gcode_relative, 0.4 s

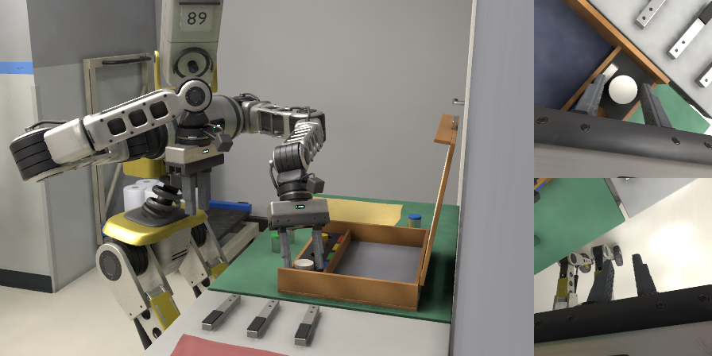R 340 -320 152, 0 0 -100, 0 -100 0, 27. L 518 -227 42, 36 -35 -87, -70 -72 0, 49. Base. Camera 1062 -1149 485, -54 80 -25, 83 56 0

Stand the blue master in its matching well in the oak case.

T2 G91 G1 X0.2 Y0.0 Z7.6 A0.0 B0.0 C0.0 S43.4
